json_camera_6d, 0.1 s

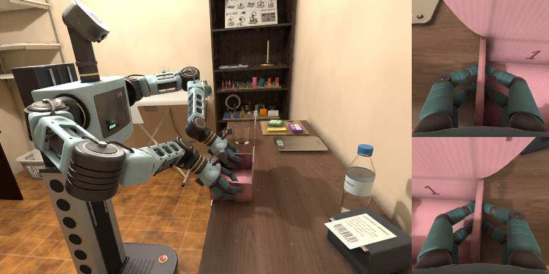R 94 175 742, 79 60 13, -13 37 -92, 3, tips 19 -11 128, 19 8 128, -19 7 127, -19 -12 129. L 131 101 937, 77 63 11, -16 35 -92, 6, tips 19 12 129, 19 -9 128, -19 -11 128, -19 10 128. Base. Camera 1270, -7 -93 -36
{"right": {"position": [0.094, 0.175, 0.742], "rotation": [0.598, -0.710, -0.372, -0.128, 0.374, -0.918], "gripper": 0.003, "thumb": [0.019, -0.011, 0.128], "index": [0.019, 0.008, 0.128], "middle": [-0.019, 0.007, 0.127], "ring": [-0.019, -0.012, 0.129]}, "left": {"position": [0.131, 0.101, 0.937], "rotation": [0.615, -0.698, -0.368, -0.156, 0.350, -0.924], "gripper": 0.006, "thumb": [0.019, 0.012, 0.129], "index": [0.019, -0.009, 0.128], "middle": [-0.019, -0.011, 0.128], "ring": [-0.019, 0.010, 0.128]}, "base": [0.000, 0.000, 0.000]}

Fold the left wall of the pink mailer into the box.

{"right": {"position": [0.094, 0.176, 0.743], "rotation": [0.599, -0.713, -0.363, -0.120, 0.369, -0.922], "gripper": 0.000, "thumb": [0.019, 0.005, 0.120], "index": [0.019, -0.022, 0.106], "middle": [-0.019, -0.021, 0.107], "ring": [-0.019, 0.023, 0.105]}, "left": {"position": [0.132, 0.105, 0.939], "rotation": [0.592, -0.711, -0.381, -0.155, 0.363, -0.919], "gripper": 0.000, "thumb": [0.019, 0.009, 0.128], "index": [0.019, -0.002, 0.125], "middle": [-0.019, -0.002, 0.125], "ring": [-0.019, 0.002, 0.125]}, "base": [0.000, 0.000, 0.000]}
